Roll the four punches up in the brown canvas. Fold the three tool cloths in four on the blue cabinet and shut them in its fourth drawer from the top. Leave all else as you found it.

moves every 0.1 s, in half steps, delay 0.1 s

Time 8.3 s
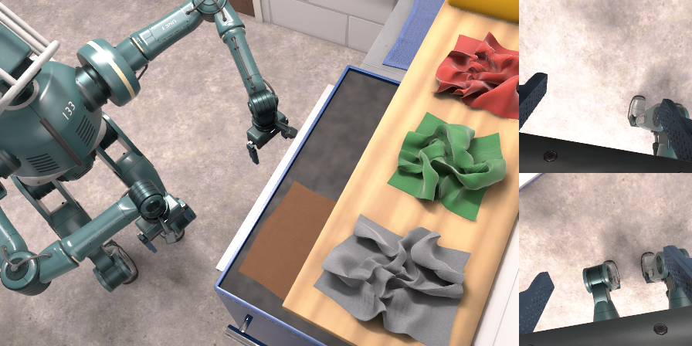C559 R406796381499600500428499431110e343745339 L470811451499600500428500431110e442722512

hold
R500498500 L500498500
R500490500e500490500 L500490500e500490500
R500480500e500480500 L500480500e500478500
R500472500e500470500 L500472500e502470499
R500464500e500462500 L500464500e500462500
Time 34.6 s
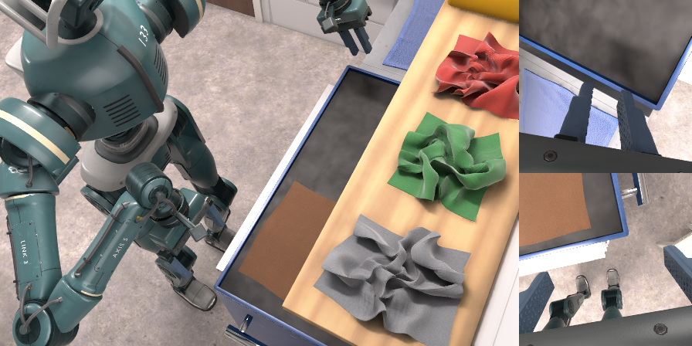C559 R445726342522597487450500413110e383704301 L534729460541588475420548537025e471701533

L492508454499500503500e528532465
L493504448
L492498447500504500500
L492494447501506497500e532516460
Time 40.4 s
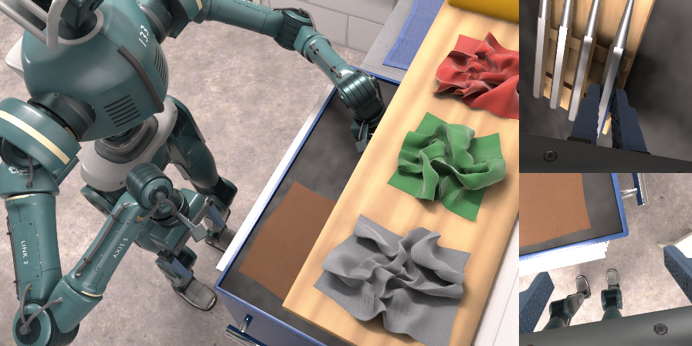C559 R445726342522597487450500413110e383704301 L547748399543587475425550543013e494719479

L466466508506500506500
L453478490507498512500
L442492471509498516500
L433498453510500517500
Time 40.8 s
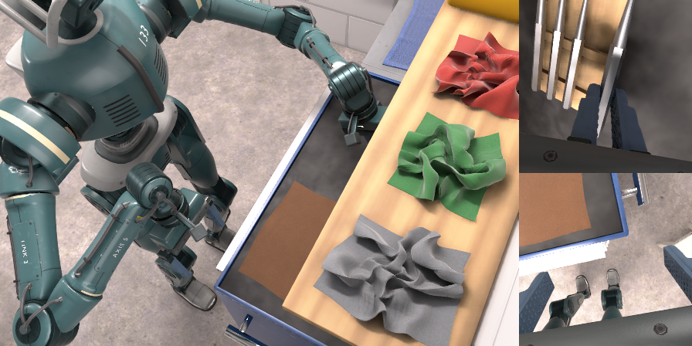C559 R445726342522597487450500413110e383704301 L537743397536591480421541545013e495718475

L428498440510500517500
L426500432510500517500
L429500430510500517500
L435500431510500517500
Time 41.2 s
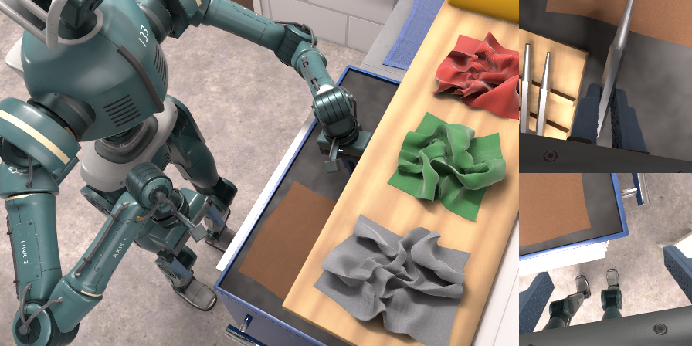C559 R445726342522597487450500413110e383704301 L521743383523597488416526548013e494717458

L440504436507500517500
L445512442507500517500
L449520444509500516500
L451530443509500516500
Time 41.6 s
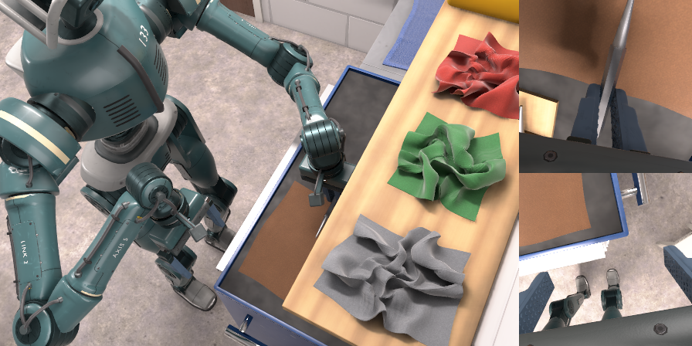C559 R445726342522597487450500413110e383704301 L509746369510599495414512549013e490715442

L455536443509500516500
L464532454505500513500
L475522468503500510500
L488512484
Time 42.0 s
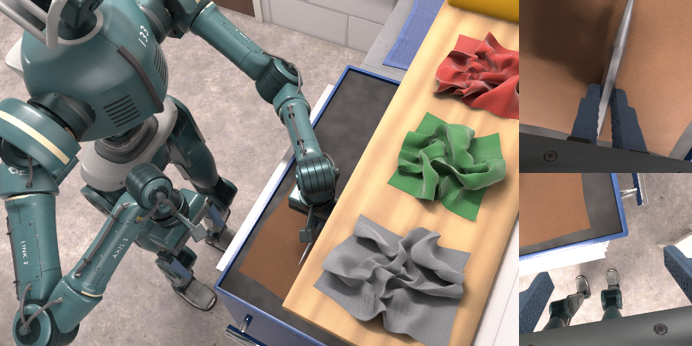C559 R445726342522597487450500413110e383704301 L500752359500600500413500549013e484713430

hold
hold
hold
L500500500
L500502500
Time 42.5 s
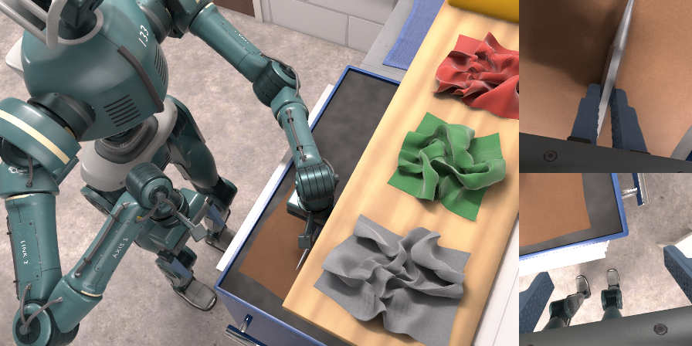C559 R445726342522597487450500413110e383704301 L500753358500600500413500550013e483713430

L500504500
L500504500
L500506500
L500506500
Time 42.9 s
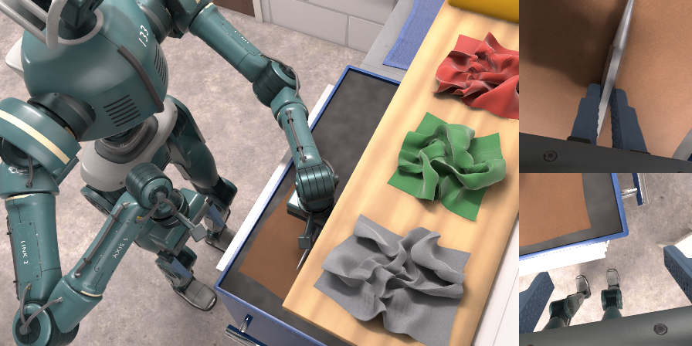C559 R445726342522597487450500413110e383704301 L500754358500600500413500550013e483714430

L500506500
L500506500
L500506500
L500506500
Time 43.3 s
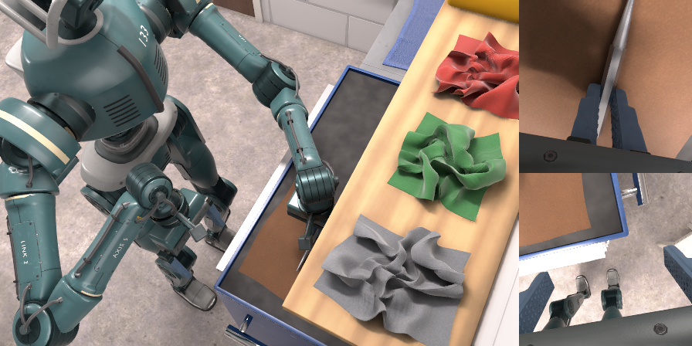C559 R445726342522597487450500413110e383704301 L500755358500600500413500550013e483714430

L500506500
L500500500
hold
hold
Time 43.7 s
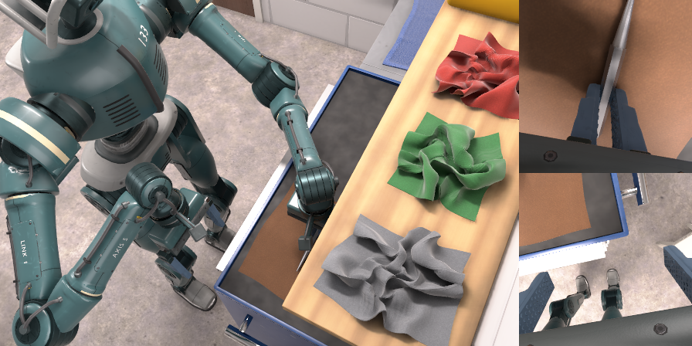C559 R445726342522597487450500413110e383704301 L500756358500600500413500550013e483714430

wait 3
L498500501500500500510
L498500501500502500509
hold
hold
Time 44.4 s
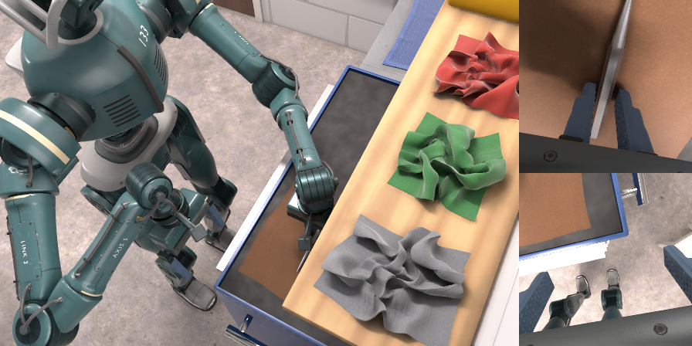C559 R445726342522597487450500413110e383704301 L500756358500600500414500550022e483714430

hold
hold
L501478502
L502458503500498500500
L508452507498498497500
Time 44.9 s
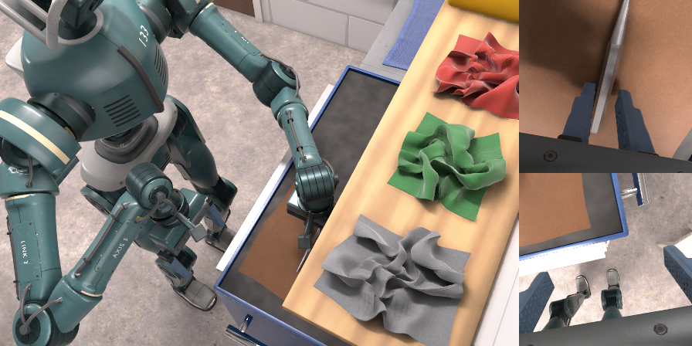C559 R445726342522597487450500413110e383704301 L500751359500600500413500550022e484713430

L515456514497500490500
L529466527493500488500
L545476541491500484500
L557482555490500483500
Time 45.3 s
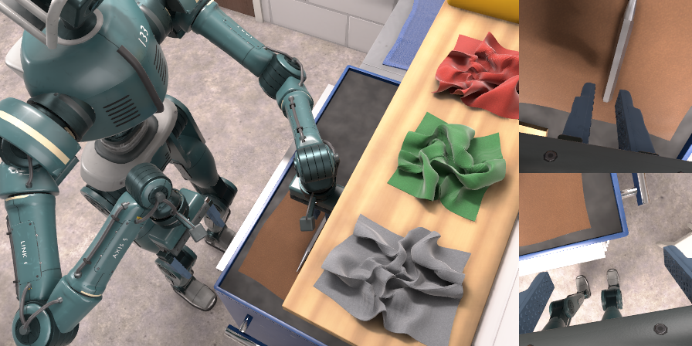C559 R445726342522597487450500413110e383704301 L507743364509599495414511549022e489713437

L566484561490500483500
L573488566490500483500
L574492568490500483500
L573494562490500483500
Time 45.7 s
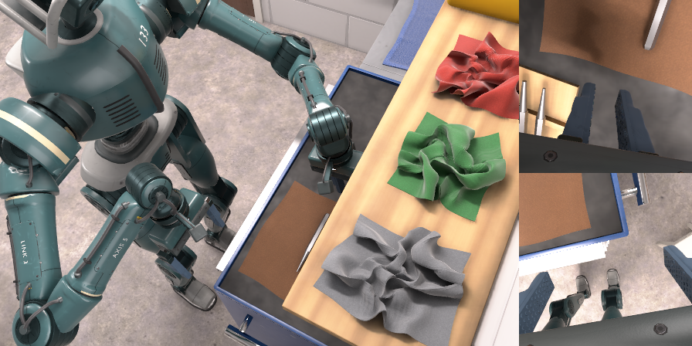C559 R445726342522597487450500413110e383704301 L522740379523597487416526548022e495715454

L571496554491500484500
L569500548494500485500
L571506542496500489500
L572512537495500491500
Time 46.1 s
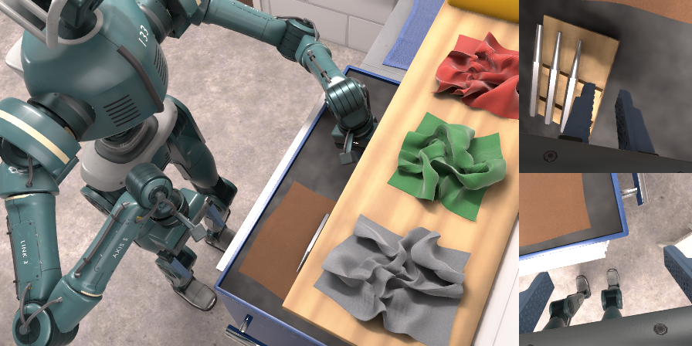C559 R445726342522597487450500413110e383704301 L538740390533593482420538546022e497715466

L572514532495500491500
L559514526496500493500
L542510517497500495500
L521506509
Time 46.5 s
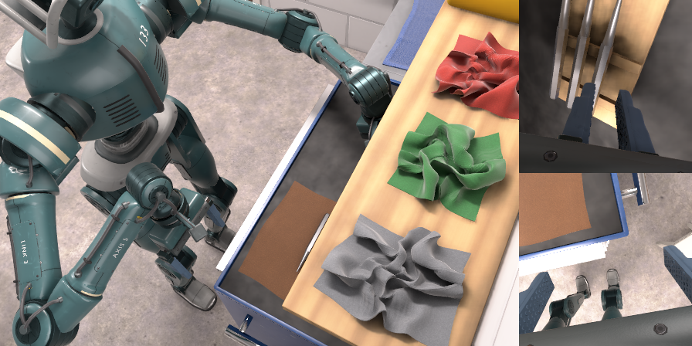C559 R445726342522597487450500413110e383704301 L551743396537590479422543545022e497715471

L506502503
hold
hold
L502502499
L503506498
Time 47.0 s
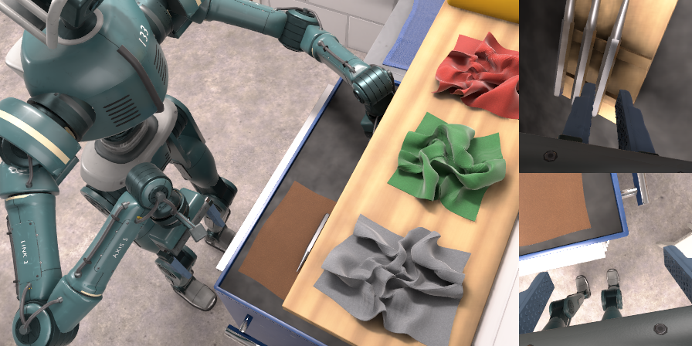C559 R445726342522597487450500413110e383704301 L552744396538590479422543545022e497715471

L502508496
L502510496
L505510497
L505510497
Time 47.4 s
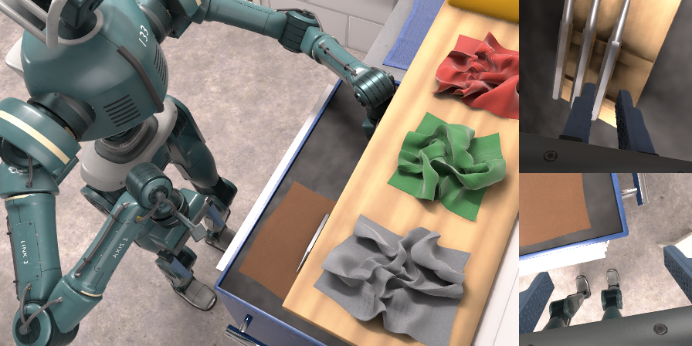C559 R445726342522597487450500413110e383704301 L553746395538590479422543545022e497715471

L505510497
L505510497
L505510497499500498500
L502510496
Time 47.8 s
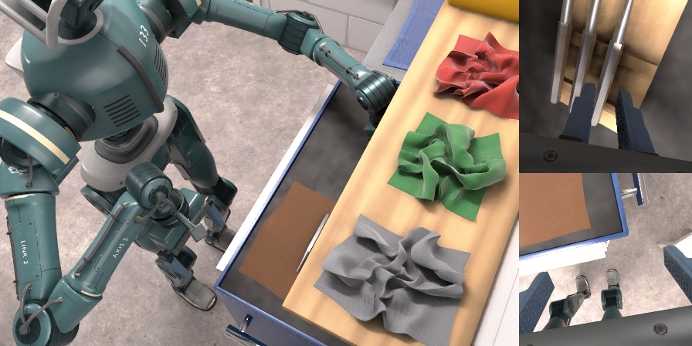C559 R445726342522597487450500413110e383704301 L554748395538590479422544545022e497715470

L503510498
L505508497
L505510497
L505510497
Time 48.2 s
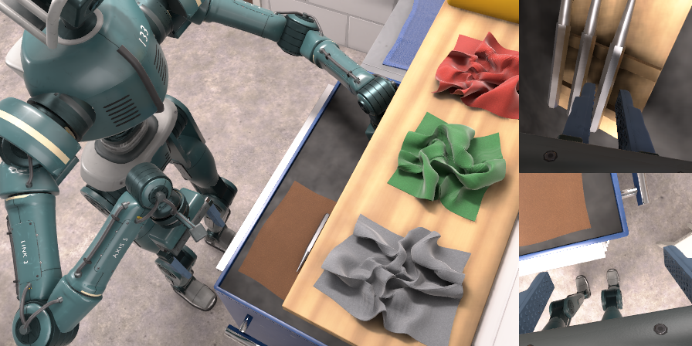C559 R445726342522597487450500413110e383704301 L555750394538590478422544545022e496716469

L503508498
hold
hold
L500500500500500500478
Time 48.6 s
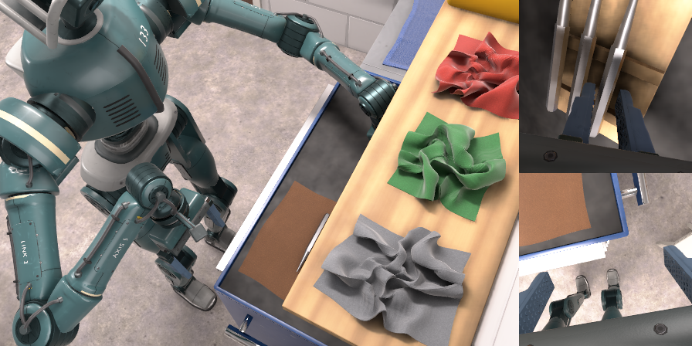C559 R445726342522597487450500413110e383704301 L555751394538590478422544545022e496716469

hold
hold
hold
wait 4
L490486506498500501500
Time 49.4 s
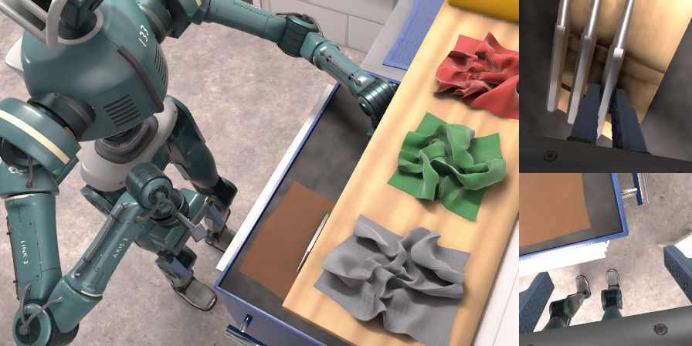C559 R445726342522597487450500413110e383704301 L556751394539590478422544545013e496716469

L475472512
L452470514501502502500
L432476507502502503500
L420484493503500505500
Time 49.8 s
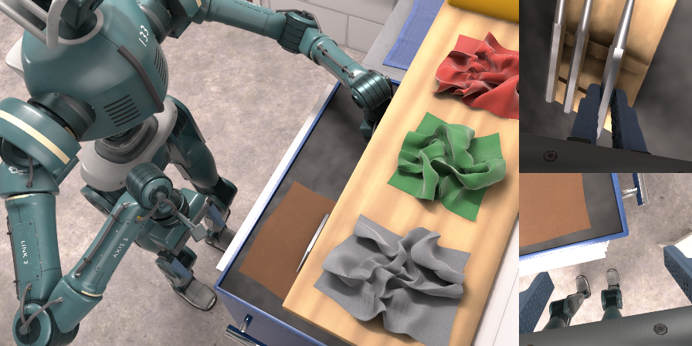C559 R445726342522597487450500413110e383704301 L548746396537590478422543545013e496717474

L415492477504500507500
L415498469507500512500
L421500463509500516500
L421500456509500516500
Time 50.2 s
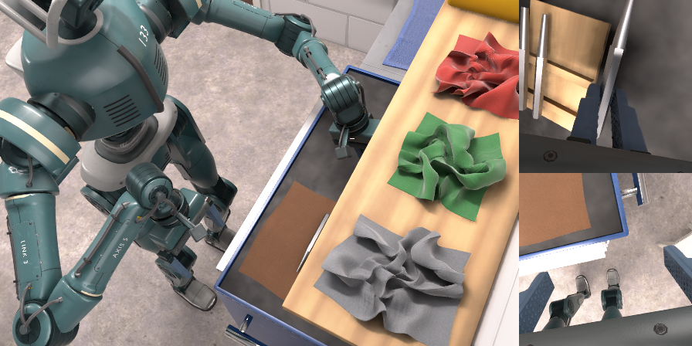C559 R445726342522597487450500413110e383704301 L529745391531593482419536547013e494719468

L421500451509500516500
L426500448509500516500
L431500445509500516500e498480441
L436504445507500517500e506464446
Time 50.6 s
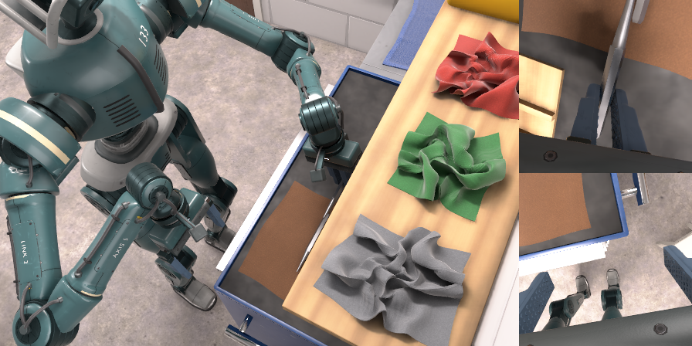C559 R445726342522597487450500413110e383704301 L513745380520597489416523549013e493718454

L440510445508500518500e505460444
L444522443510500517500e493470440
L447530445510500517500e480486438
L458530455506500515500
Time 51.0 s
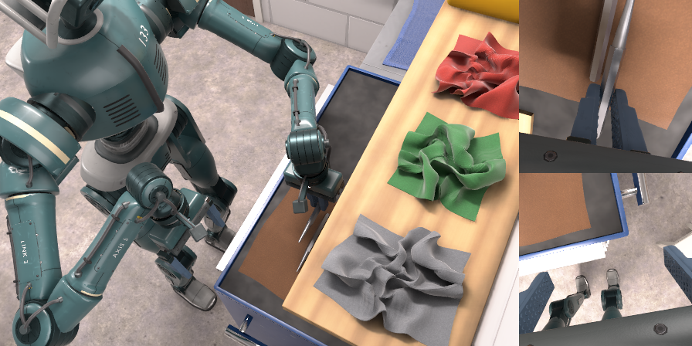C559 R445726342522597487450500413110e383704301 L499749368506600496414507550013e491712441

L472524468503500510500
L485512483503500505500
hold
hold
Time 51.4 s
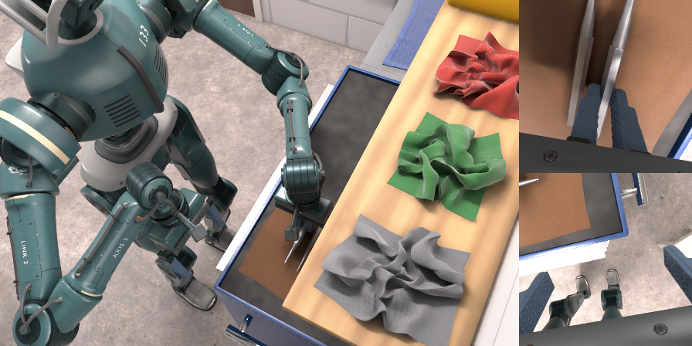C559 R445726342522597487450500413110e383704301 L494753362500600500413500550013e488712435

hold
hold
L500500500
L500502500
hold
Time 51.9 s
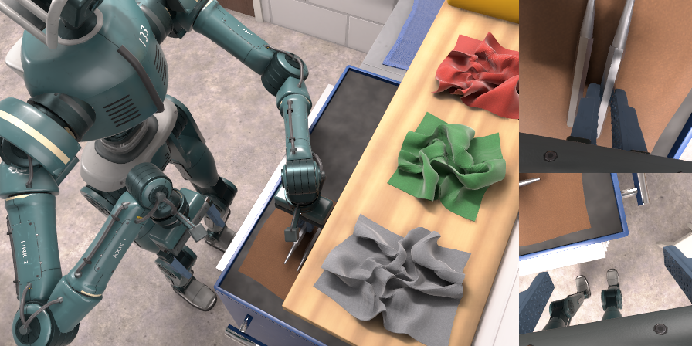C559 R445726342522597487450500413110e383704301 L494753362500600500413500550013e488712435

L502504499
L502504499
L500504500
L500506500
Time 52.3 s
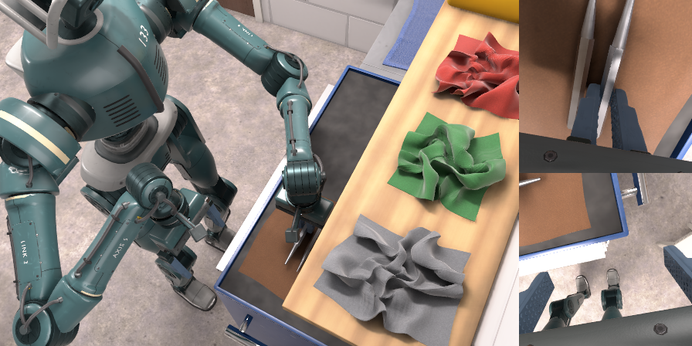C559 R445726342522597487450500413110e383704301 L494754362500600500413500550013e488712435

L500506500
L500506500
L500504500
L500504500
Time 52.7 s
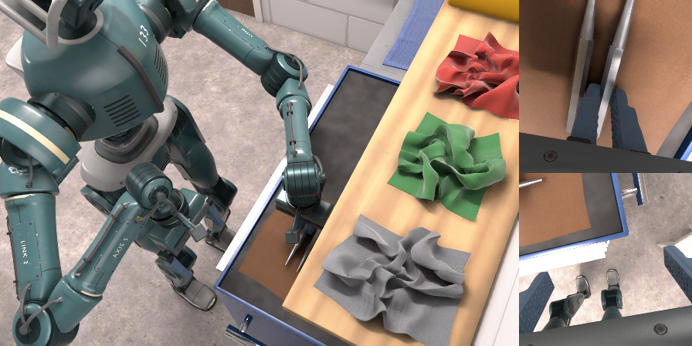C559 R445726342522597487450500413110e383704301 L494755362500600500413500550013e488713435

L500506500
L500500500
hold
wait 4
L500498500500500500510
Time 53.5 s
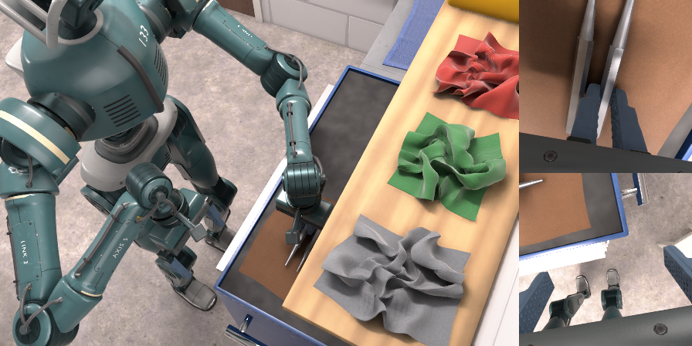C559 R445726342522597487450500413110e383704301 L494756361500600500413500550013e488713435

L500500500500500500508
L500500500
hold
hold
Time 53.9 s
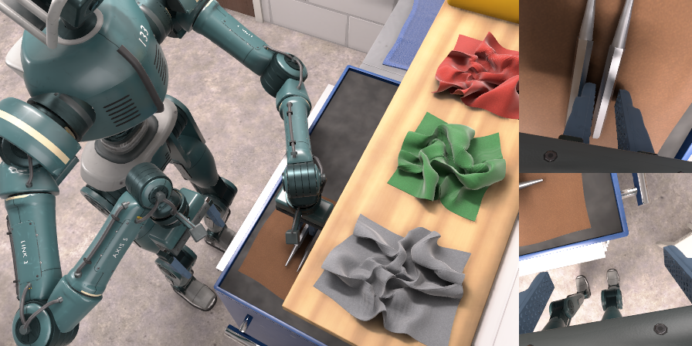C559 R445726342522597487450500413110e383704301 L494755361500600500413500550021e488713435

hold
L501480502
L502460503
L507454508497500495500
